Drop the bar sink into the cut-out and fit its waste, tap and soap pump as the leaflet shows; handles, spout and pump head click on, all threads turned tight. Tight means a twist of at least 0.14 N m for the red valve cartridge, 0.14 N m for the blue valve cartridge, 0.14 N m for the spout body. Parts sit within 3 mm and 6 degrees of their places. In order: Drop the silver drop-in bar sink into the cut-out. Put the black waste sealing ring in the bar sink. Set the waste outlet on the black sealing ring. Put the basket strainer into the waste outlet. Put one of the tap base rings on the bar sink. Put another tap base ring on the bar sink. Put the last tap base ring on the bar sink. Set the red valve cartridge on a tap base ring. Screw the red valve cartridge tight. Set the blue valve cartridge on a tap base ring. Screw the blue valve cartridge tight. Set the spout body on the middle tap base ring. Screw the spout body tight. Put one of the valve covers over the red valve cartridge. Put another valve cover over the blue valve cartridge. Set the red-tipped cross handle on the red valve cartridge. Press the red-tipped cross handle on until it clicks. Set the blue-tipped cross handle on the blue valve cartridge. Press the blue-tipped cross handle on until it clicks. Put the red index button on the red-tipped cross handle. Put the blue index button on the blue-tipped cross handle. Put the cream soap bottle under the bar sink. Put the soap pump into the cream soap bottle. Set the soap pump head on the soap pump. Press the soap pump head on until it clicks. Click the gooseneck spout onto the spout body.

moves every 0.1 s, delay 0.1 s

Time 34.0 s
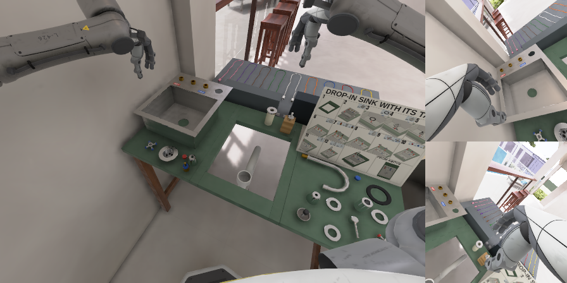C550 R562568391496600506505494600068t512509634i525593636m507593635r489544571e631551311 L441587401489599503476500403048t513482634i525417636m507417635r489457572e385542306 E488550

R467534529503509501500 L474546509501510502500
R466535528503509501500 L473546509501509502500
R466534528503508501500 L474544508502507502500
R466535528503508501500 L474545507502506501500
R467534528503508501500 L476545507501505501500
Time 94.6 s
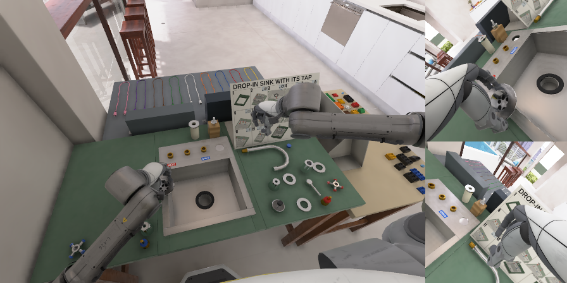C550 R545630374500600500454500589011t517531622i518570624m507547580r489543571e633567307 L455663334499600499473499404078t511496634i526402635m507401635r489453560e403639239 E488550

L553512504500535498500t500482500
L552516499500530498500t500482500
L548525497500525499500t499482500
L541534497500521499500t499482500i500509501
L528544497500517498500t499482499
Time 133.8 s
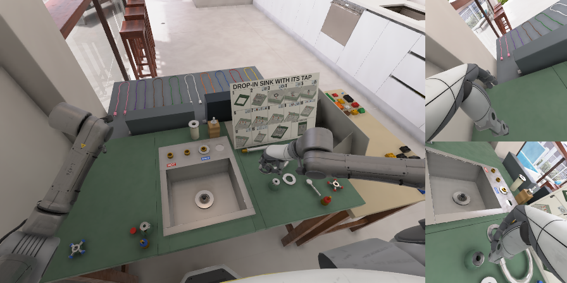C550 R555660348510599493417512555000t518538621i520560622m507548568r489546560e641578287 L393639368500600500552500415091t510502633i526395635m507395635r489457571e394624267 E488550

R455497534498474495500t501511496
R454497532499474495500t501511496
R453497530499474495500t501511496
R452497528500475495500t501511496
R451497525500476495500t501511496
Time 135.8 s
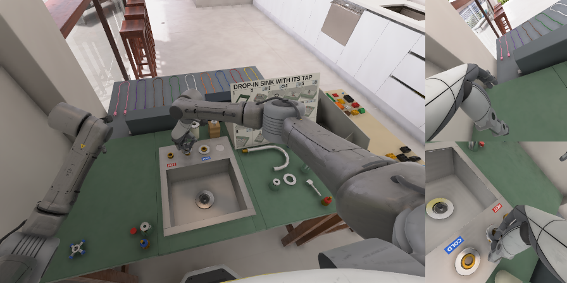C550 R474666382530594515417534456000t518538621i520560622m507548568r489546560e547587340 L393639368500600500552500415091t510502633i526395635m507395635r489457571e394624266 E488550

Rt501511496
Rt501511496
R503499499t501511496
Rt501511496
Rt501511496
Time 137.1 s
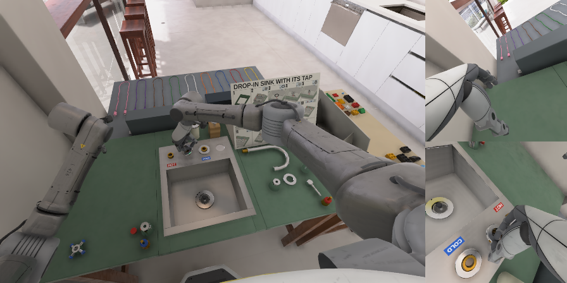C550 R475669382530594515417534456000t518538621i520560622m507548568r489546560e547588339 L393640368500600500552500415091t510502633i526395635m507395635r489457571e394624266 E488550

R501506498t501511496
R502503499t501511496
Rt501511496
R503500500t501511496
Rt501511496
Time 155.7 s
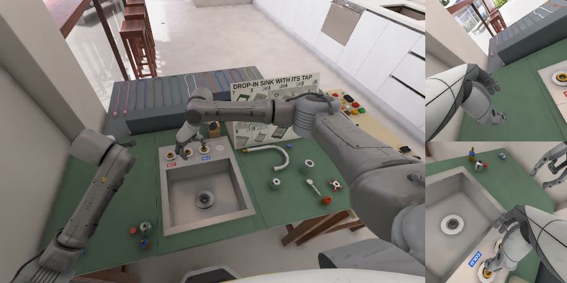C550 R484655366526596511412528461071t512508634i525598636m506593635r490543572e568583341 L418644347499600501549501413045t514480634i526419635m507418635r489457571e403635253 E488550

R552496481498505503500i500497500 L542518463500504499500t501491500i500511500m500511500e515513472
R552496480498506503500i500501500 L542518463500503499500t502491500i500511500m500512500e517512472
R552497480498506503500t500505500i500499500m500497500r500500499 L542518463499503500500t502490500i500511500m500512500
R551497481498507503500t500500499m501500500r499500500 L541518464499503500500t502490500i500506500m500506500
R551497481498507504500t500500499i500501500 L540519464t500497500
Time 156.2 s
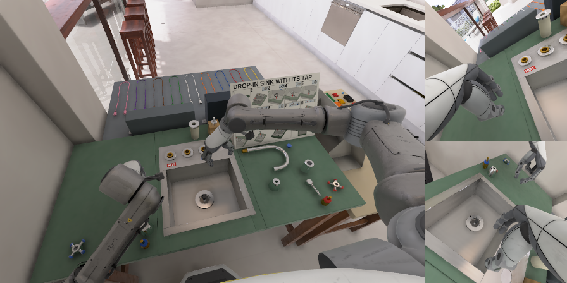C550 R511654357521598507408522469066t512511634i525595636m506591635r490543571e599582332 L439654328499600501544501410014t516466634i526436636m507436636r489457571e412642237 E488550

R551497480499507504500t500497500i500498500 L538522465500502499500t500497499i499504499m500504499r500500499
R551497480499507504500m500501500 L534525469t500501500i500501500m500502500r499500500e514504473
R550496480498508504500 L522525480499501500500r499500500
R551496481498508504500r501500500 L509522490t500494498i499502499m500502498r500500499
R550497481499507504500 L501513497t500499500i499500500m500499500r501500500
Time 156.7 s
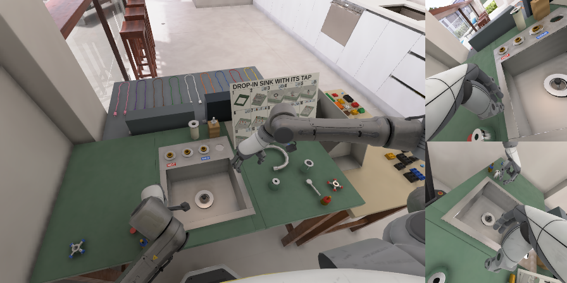C550 R538652347514599502403514482068t512509634i525593636m507593635r489543571e625575314 L456666314499600500542501409008t516463634i526439635m507439636r489457571e420646222 E488550

R550497481499507504500 Lm499500500
R550496480499507504500 Lt500496499i500502499m500502499r500500499
R551496480500506504500 Lt501489496i499506498m499506497r500500497
R550496479500505503500 Lt501485495i499508497m500507497
R550496480500505502500 Lt500489496i499505498r500500497
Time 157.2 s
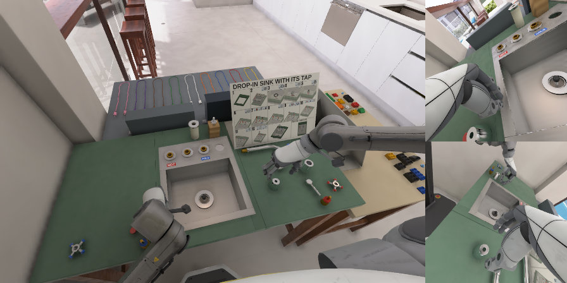C550 R565651337505600501400506494068t512509634i525593636m507593635r490543571e643557293 L456668313500600500542500409000t518455632i525443634m506443633r489457569e420646221 E488550

R549497480499504502500 Lt499496499i500503499m500501500r500500497
R550497480499504502500 Lt498508503i501496502m500494503r500500504
R550496480500503502500 Lt499507503
R549497480500503501500
R547502480499502501500 Li500499500
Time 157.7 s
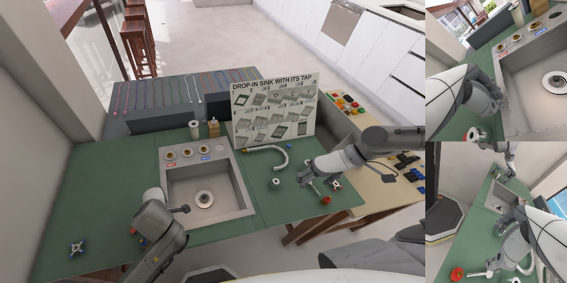C550 R592649326501600501400501501068t512509634i525593636m507593635r490543571e647537278 L456668314500600500542500409003t517459634i526440636m506440635r489457571e420646221 E488550

R543508482499502501500
R528513489 L500500499
R512515494
R502510497
hold
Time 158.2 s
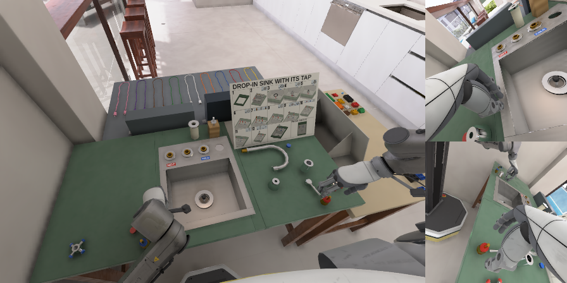C550 R607655321500600500400500504068t512509634i525593636m507593635r490543571e647533275 L456668314500600500542500409005t517460634i526439635m506439635r489457572e419646221 E488550

hold
hold
hold
hold
R498500499
R497500500
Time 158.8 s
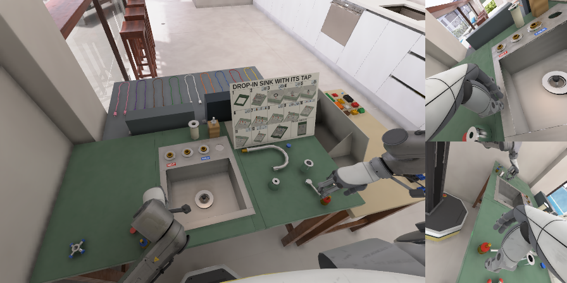C550 R607655321500600500400500504068t512509634i525593636m507593635r490543571e648534275 L456668313500600500542500409005t517460634i526439635m506439635r489457572e420646221 E488550

R497499499
hold
hold
R500500499i500501500
R500507499t501504500i500497500m500496500
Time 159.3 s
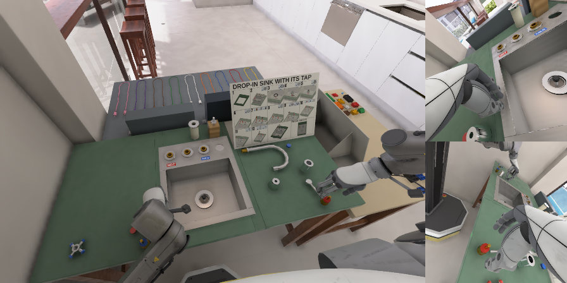C550 R607655321500600500400500504068t512509634i525593636m507593635r490543571e648535275 L456668313500600500542500409005t517460634i526439635m506439635r489457572e420646221 E488550

R499516499t501507500i500494500m500493500
R499525499t502510500i500490500m500490500e501523508
R499529499t502511500i500489500m500489500
R499525499t502510500i500489500m500489500
R499519498500501500500t502509500i500489500m500489500
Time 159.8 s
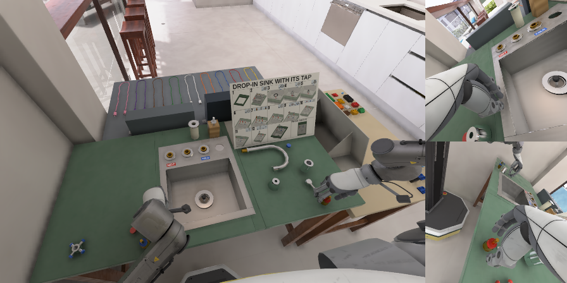C550 R607667321500600500400500504046t514520634i525582636m507581635r490543571e648543277 L456668313500600500542500409005t517460634i526439635m506439635r489457572e420646221 E488550

R499509498t501509500i500489500m500489500
Rt501509501i500489500m500489500
R499499499t501509501i500493500m500494500
Rt500499500i500498500m500499500
Rt500503498i500498499m500497498r500500499
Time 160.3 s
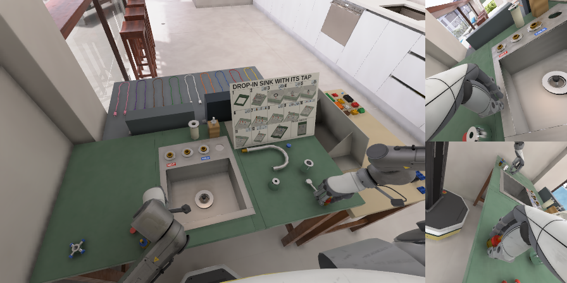C550 R607671321500600500400500505020t515531635i525568636m507568636r490543571e648548278 L456668313500600500542500409005t517460634i526439635m506439635r489457572e420646221 E488550

Rt500507497i500495498m499495498r500500497
Rt501511497i499494498m499494498
Rt500510497r500500497
Rt501511497i499494498m500495498r500500497
Rt500510497r500500497
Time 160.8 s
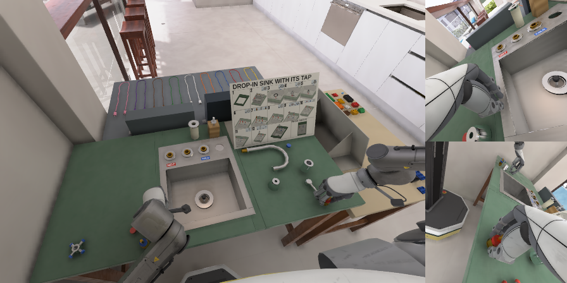C550 R607671321500600500400500505017t516532634i525566635m506565635r490543568e648548278 L456668313500600500542500409005t517460634i526439635m506439635r489457572e420646221 E488550

Rt500510497i499493498r500500497
Rt500510498r500500497
R499497499t500510498r500501497
R499491499t500510498r500501497 L499503499
R498482500t500510497 L499506499
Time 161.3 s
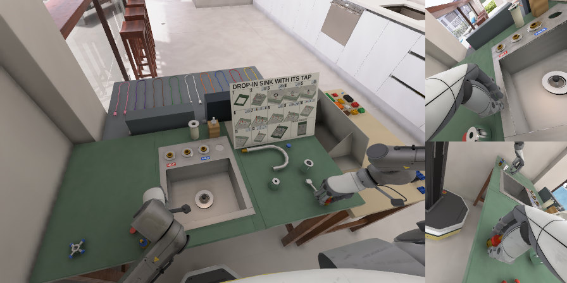C550 R607670321500600500400500505017t516532634i525566635m507565635r490544563e648548278 L456669313500600500542500409005t517460634i526439635m506439635r489457572e420646221 E488550

R489471503500499500500t500511497r499501498 L499506499
R476465507500498500500t500511497 L499505499
R462472512500497500500t500513496i499493498m500495498r499501499 L499506499
R452482516500497500500t500515496i499492498m500494498r500502499 L499507499
R447492518500497500500t500515495m500493497 L500505499
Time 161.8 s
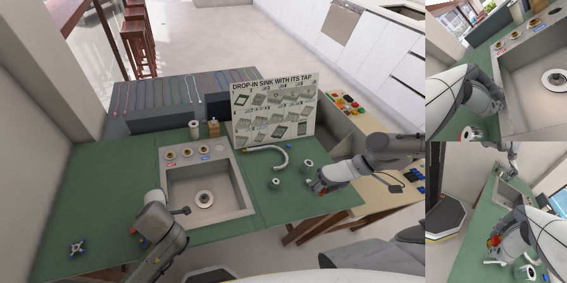C550 R595657325500600500400500501017t516533634i525566635m507565635r489545561e648540278 L456672314500600500542500409005t517460634i526439635m506439635r489457572e420646220 E488550

R445496518501497501500t500516495i498490497m500492497 L500504499
R445499518501496501500t500515496e492529526
R445499518501495501500t500515496e488530529
R445499518500495500500t500515496
R445499518500495500500t500516495i499491497
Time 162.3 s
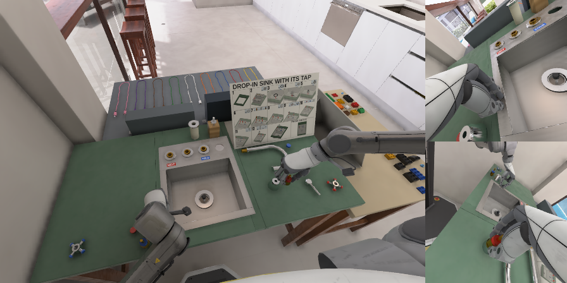C550 R566656335500600500400500494017t516532634i525566635m507565635r489547560e644553290 L455673314500600500542500409005t517460634i526439635m506439635r489457572e419646220 E488550

R445498518501494500500t500516495
R445498518501493501500t500516495
R445499518501492501500t500516495 Li500499500
R445499518500492500500t500516495
R445499518500492500500t500516495e461521537
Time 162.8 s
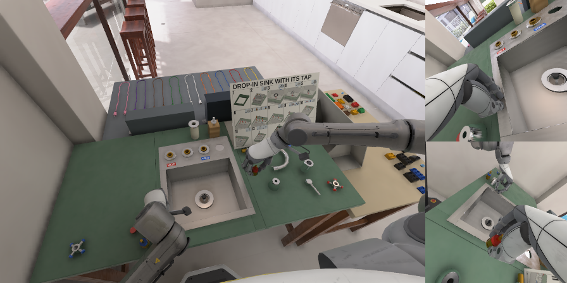C550 R537656345500600500402500481016t516533634i526565635m507565635r489547560e631570308 L456673314500600500542500409005t517460634i525439635m506439635r489457572e420646219 E488550

R446498519501493500500t500516495
R446498518501493500500t500516495
R446499517501493500500t500516496
R445499518501493500500t500516496
R445498519501494501500t500516495
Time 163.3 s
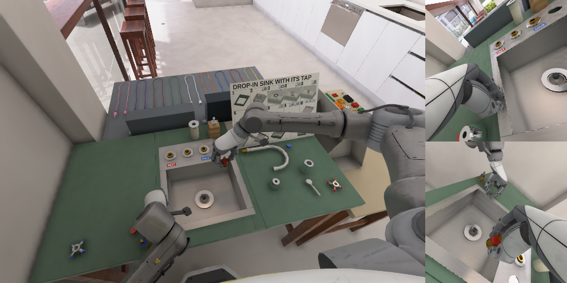C550 R509656355500600500405500467017t516532634i526565635m507565635r489547560e609581326 L456673313500600500542500409005t517460634i525439635m506439635r489457572e420646219 E488550

R446498518500494501500t500516495
R446498518500495500500t500516495e444504522
R446498518501496500500t500516495e442502519
R446499518501496500500t500516495e441502514
R446499518501497500500t500516495 Li501500500
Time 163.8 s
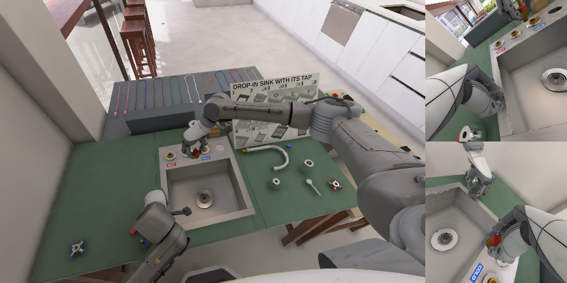C550 R480656365500600499409500458016t516533634i526565635m507565635r489547560e579585338 L456673313500600500542500409005t517460634i525439635m506439635r489457572e420646219 E488550

R446500518501497500500t500516495 Lt500500501
R448504518501498501500t500516495
R453510516501498501500t500516495
R470516510t500516495 Li499500500
R487518504t500516495 Lt500501500
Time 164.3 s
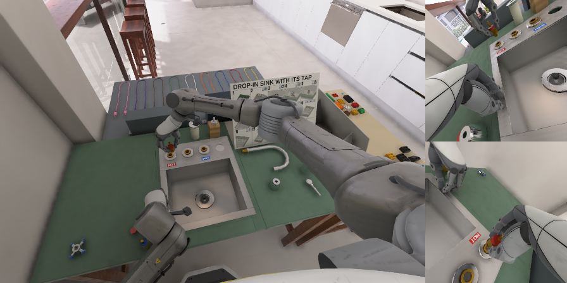C550 R454659375500600499412499453016t516533634i526565635m507565635r489547560e545586340 L456673313500600500542500409005t517460635i526439635m506439635r489457572e421646219 E488550

R499512501t500516495
Rt500516495
R502499499501500500500t499513496i498492497m499494497 Lt500501500
Rt499510497i498493498m500495498
R500500500t499510497
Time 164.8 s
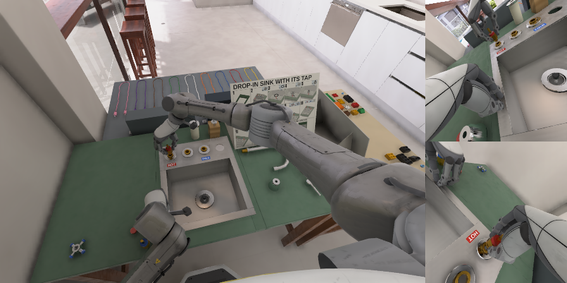C550 R452663375500600500412500453017t516532634i526565635m507565635r489547560e538588338 L456673313500600500542500409005t517460635i525439635m506439635r489457572e420646219 E488550

R501504500500500502500t499511497i499493498 Lt500501500
R501508500500500503500t499511497
R501510500500500503500t499511497
R500508500t499511497 Lt500501500
R500505499t499511497
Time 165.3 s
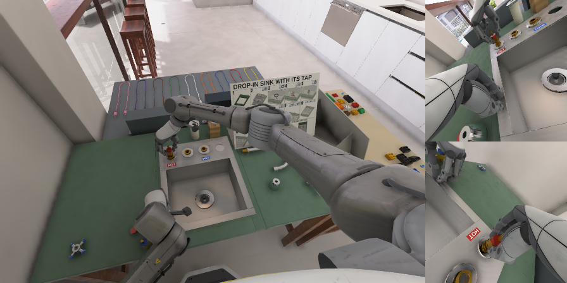C550 R452667376496600500412497453017t516532634i526565635m507565635r489547560e538590337 L456673313500600500542500409005t517460634i525439635m506439635r489457572e420646219 E488550

Rt499511497
Rt499512497m499495498
Rt500514496i498492497m499494497
Rt500515496i498491497m499493497
Rt500516495
R501499499500502500500t500516495 Lm501499500
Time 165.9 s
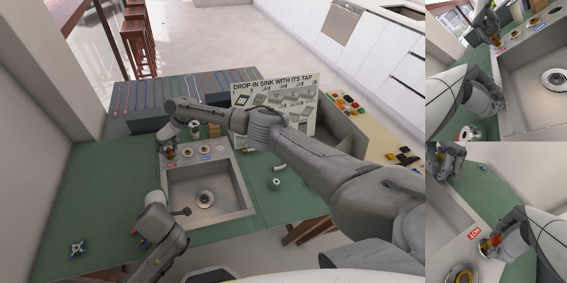C550 R452668376496600500412497453017t516532634i525565635m507565635r489547560e537591337 L456673313500600500542500409005t517460634i525439635m506439635r489457572e421646219 E488550

R501499499500505500500t500516495 Lt500501501i501500501
R501499500500510500500t500516496e512499503
R501499500500517499500t499515496
R501499500501526499500t499515496i499490497 Lm499500500
R502500500501535500500t499515496e534511499 Li500499500
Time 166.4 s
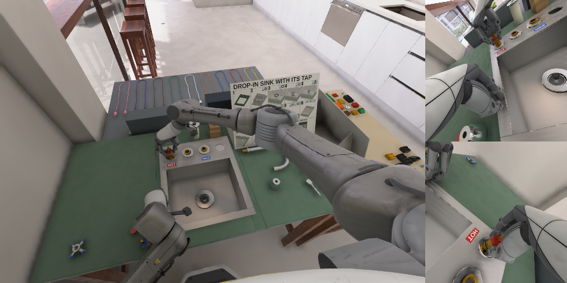C550 R452668376498600500404498472017t516533634i525566635m507565635r489547560e543591338 L456673313500600500542500409005t517460635i526440636m507438635r489457572e421646219 E488550

R502500499500540501500t499515496e531526489
R501499498500543501500t499515496 Lt500501500i500498500
R500499498501544501500t499514495i497489496
R499499498501545501500t499514495m500492496
R499499499501545501500t499515495
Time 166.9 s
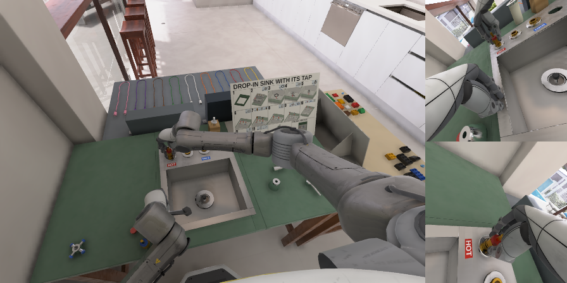C550 R452668376498600502410498544016t516533634i526566636m506565635r489547560e556604331 L456673313500600500542500409006t517460634i526439635m506438635r489457572e420646219 E488550

R500499499501545500500t499515496m500493497e476533470
R500499499501545500500t499516496i498490497e469523475
R500499499501546500500t499515495
R500499499501546500500t499516495
R500499499500545499500t499516495e451503482
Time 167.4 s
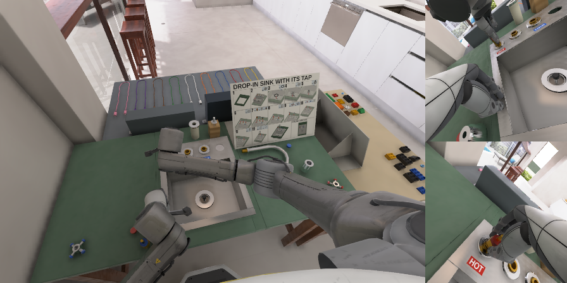C550 R452668376500600503472497596016t516532634i526565636m507564635r489547560e544620316 L456673313500600500542500409006t517460634i526439635m506438635r489457572e420646219 E488550

R500499499500544499500t499516495e452491491
R500499499500545499500t499516495e454479502
R500499499500545499500t499516495e454470509
R499499499500545499500t499516495e451463509 Lt500501501
R500499499500541499500t499516495e452462504
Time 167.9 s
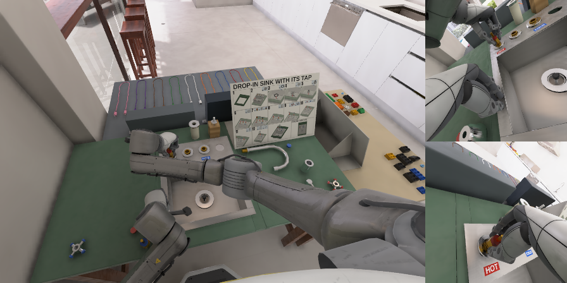C550 R452668376502600502550497586016t516532634i526565635m507564635r489547560e520614314 L456673314500600500542500409006t517460634i526439635m506438635r489457572e420646219 E488550

R500499499500533500500t499516495e457466501
R500498500500522500500t499516495
R500498500500511500500t499516495
Rt499516495 Li500501500
Rt499516495
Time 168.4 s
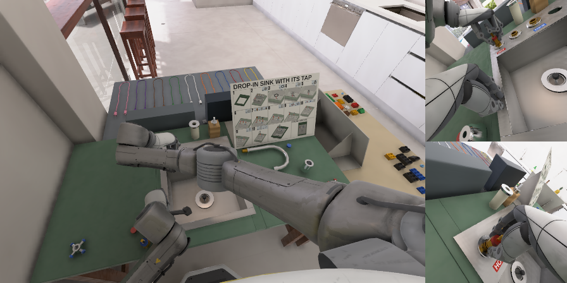C550 R452668376503600501582497558016t516532634i526565635m507564635r489547560e503601314 L456673314500600500542500409005t517460635i526438636m506438635r489457572e421646220 E488550

Rt499516495
Rt499509498i499495498m500497499e502496504
R501499500500499502500t500501500i500499500m500499500
R501499500499497504500t500499500i500501500m500501500
R501498500499493503500e517501513 Lt500502500
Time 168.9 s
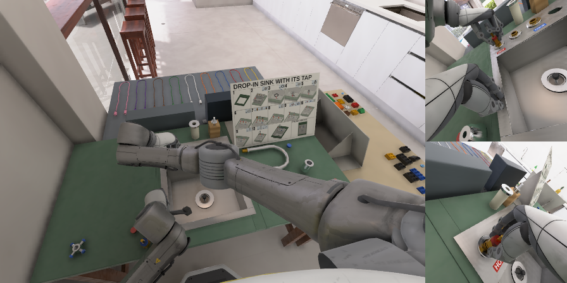C550 R453668376502600501581498558018t515531634i526566636m506565635r489547560e505601315 L456673314500600500542500409005t517460635i526439636m506438635r489457572e421646220 E488550

R500498501498486502500t500499500i500501500m500501500e525495520
R500498501496475503500i500501500m500502500e538492529
R501499501491464506500t499496500i500504500m500505500e550491533 Li500499500
R502499502484455508500t499493499i500508499m500510499r500498505
R501498503479449508500t499495500i500507500m501511500r500497507
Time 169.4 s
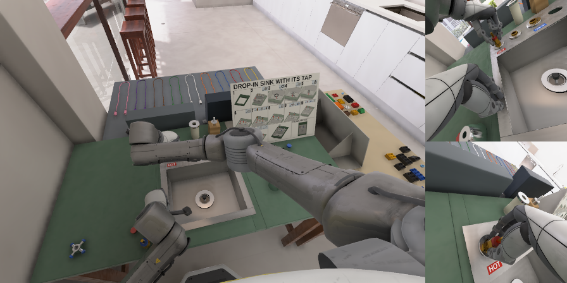C550 R452668376496599491549510587025t515528634i526569636m506569635r489547560e522599327 L456673314500600500542500409006t517460634i526440635m506438635r489457572e421646219 E488550

R499496503477447505500t500499500m500505500r500498508e525480520
R497496502480447502500r500499506e506476515
R495497501487447499500m500498500r500499504 Li500499500
R495498499493447499500t500501500r500499503
R497498497497447500500
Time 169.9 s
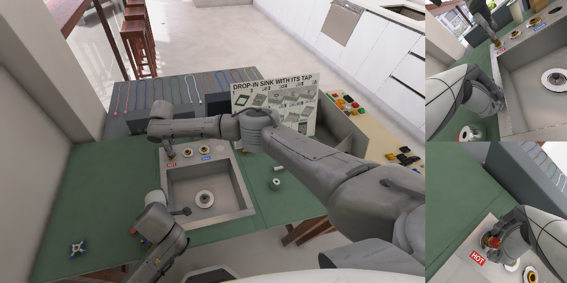C550 R452667376519591463460541582034t514526634i526575636m507576635r489543570e532590336 L456673313500600500542500409006t517460634i526439635m506438635r489457572e420646219 E488550

R498498497499448501500
R499499496500448500500
R499499495500448500500
R500499495500447500500e487490499
R501499495500448501500
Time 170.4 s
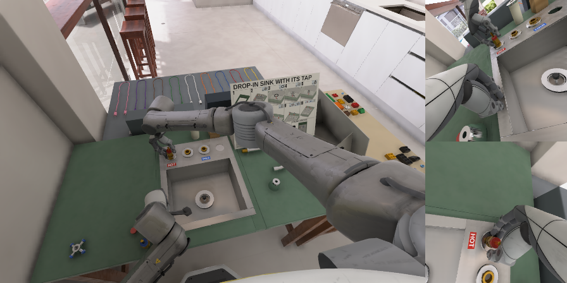C550 R452667375542590494411543513033t515526634i526575636m507575635r489543571e527586336 L456673313500600500542500409006t517460634i526439635m506438635r489457572e421646219 E488550

R502498496500448500500
R503499496500447500500
R503499496500447500500
R504499496500448500500
R505499497500448499500 Lt500501501
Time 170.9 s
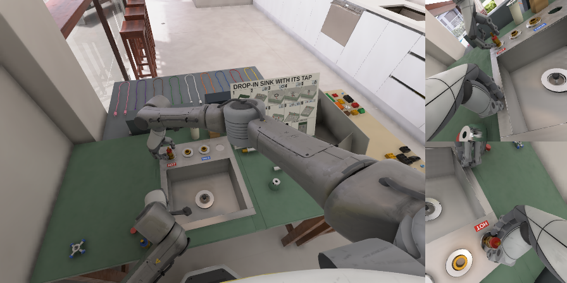C550 R452667375528591531438542434033t515526634i526575636m507575635r489543571e521583335 L456673313500600500542500409006t517460634i526439635m506438635r489457572e421646219 E488550

R505499498500448499500e487494497 Li500500501
R505499499500448499500e490493498
R505499500500448499500e494496498 Li500501500
R505499500500447499500e497497500
R505499501500448500500e500496502
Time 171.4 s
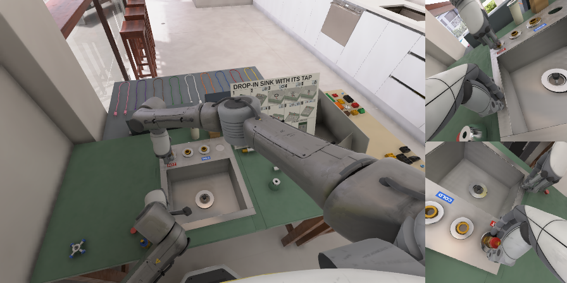C550 R452667375491591541519542412033t515526634i526575636m507575635r489543571e518581335 L456673313500600500542500409005t517460635i526439636m506438635r489457572e421646219 E488550

R505499502500448500500
R504499502500453499500
R502499502500462499500
R501499501500475500500
R501499500500488500500 Lt500502500
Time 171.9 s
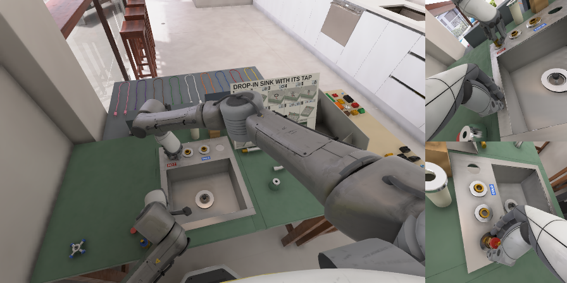C550 R453667376464591521578542454033t515526634i526575636m507575635r489543571e520579336 L456673313500600500542500409005t517460635i526439636m506438635r489457572e421646219 E488550

hold
hold
Li500499500
hold
hold
R502500500
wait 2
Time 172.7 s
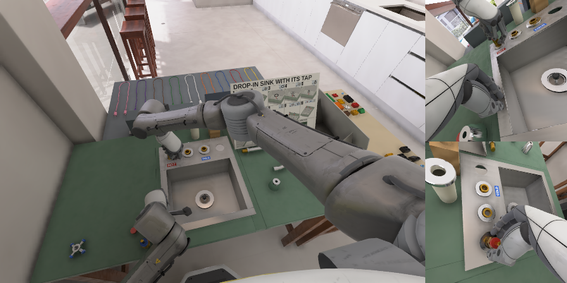C550 R453667376463591519581542459033t515526634i526575636m507575635r489543571e521579337 L456673313500600500542500409005t517460634i526439635m506438635r489457572e421646219 E488550

R501499499
hold
Rt500501500i500497500m500499500 Li500499500
R501499499500501500500t501504500i500494500m500495500
Rt501508500i500494499m500492500
R500499498500503500500t502510500i500493499m500490500
R500499498500507500500t500499500i500494500m500498500
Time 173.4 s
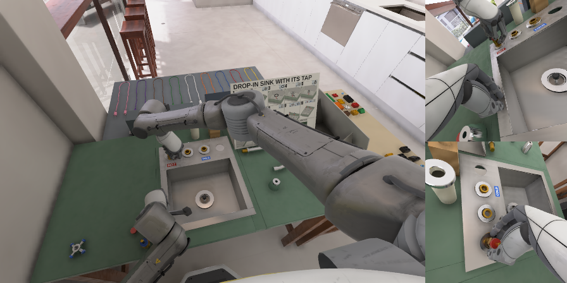C550 R453667376463591519581542458025t515529634i526570636m507571635r489543571e521579337 L456673313500600500542500409006t517460634i525439635m506438635r489457572e421646219 E488550

R499500498500516500500m500500499
R499500497500526501500t501506499i499501500m500496498e495501498 Li500501500
R498500497500538501500t502515497i499498498m499492497r500501498
R497499497500548500500t502521494i498494497m499488496r500500497
R497500497500554500500t502522493i499492497m499487495r500500497
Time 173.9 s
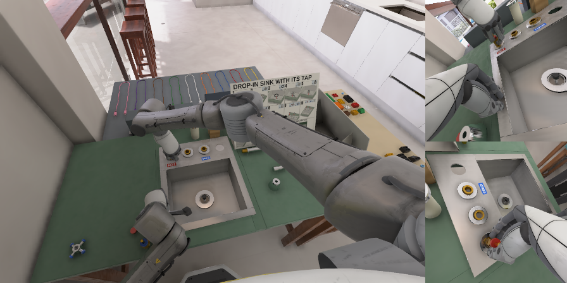C550 R453667375473591532559542431022t515530635i526566635m507571636r489543571e519579336 L456673313500600500542500409006t517460634i526439635m506438635r489457572e421646219 E488550

R496500498501555500500t502521493m500486495r500500497
R496500499501555500500t502521493r500500497e499501498
R496500500501555501500t502521494r500500497
R497500501501555501500t502521493r500501497
R498500502501555500500t502521493r500501497 Li500499500
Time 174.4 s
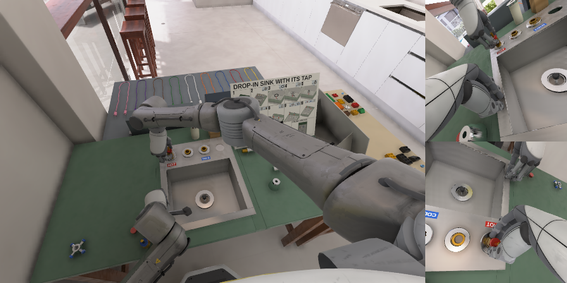C550 R452667375513591539473542413021t515531634i526565635m507571636r489544566e518581334 L456673313500600500542500409005t517460634i525439635m506438635r489457572e421646219 E488550

R498500503501555500500t502521493r500501497
R499500504502555500500t502521494r500501497e512502505 Lt500501501
R500500504502555500500t502521494
R501500504501555499500t502521494r500501498
R502500504501555499500t502521494i498493498r500501499
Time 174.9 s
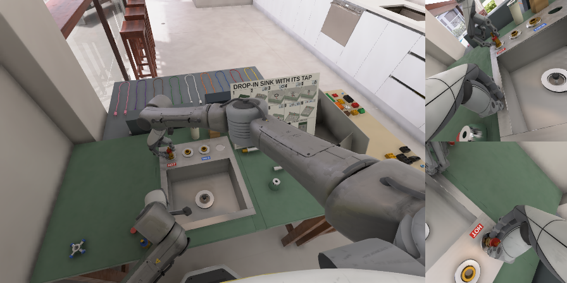C550 R452667375540591510412542477021t515532634i526566635m507571636r489545561e524583336 L456673313500600500542500409006t517460635i526438635m506438635r489457572e421646219 E488550

R503500504501554499500t502521494 Lt500502501
R504500504501554499500t502521494
R505500503500555499500t502520493e507506500
R505500503500555499500t502520493e505506499
R506501502500555498500t502520493m499485494e502509496 Lt500502500
